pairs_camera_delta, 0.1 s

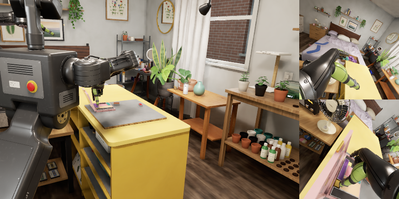R -357 11 1540, -3 96 28, -43 -26 86, 64, tips 15 -7 124, 15 101 125, 6 43 74, -10 40 66, -21 39 59. L -597 -395 1365, 53 26 81, 74 33 -59, 96, tips 15 12 123, 21 -106 124, 4 -106 125, -13 -107 122, -28 -104 102. Base. Camera 511, 4 -96 -28

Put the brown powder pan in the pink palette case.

R: position x=+0 y=-2 z=-1 rotation rx=-0.4 ry=+0.4 rz=+0.5 grip=-11 thumb thumb_x=+0 thumb_y=+13 thumb_z=+0 index index_x=+0 index_y=-13 index_z=+0 middle middle_x=+0 middle_y=+0 middle_z=-1 ring ring_x=+0 ring_y=+0 ring_z=-1 little little_x=+0 little_y=+0 little_z=+0 | L: position x=+0 y=+0 z=+0 rotation rx=+0.1 ry=+0.0 rz=+0.0 | base forward=+0 left=+0 turn_left=+0.0
